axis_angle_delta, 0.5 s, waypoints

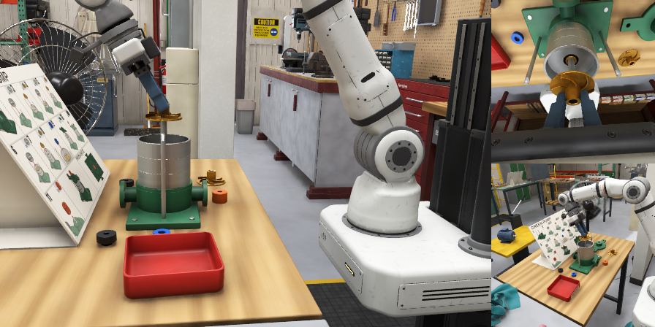R 536 6 211, -50 0 -87, 0 -100 0, 21. Camera 516 869 319, -16 -96 -25, -99 15 3

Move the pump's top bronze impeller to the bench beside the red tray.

position: -1.9 3.5 4.2; rotation: 0.01 1.00 0.02 0.2; gripper: 0.0
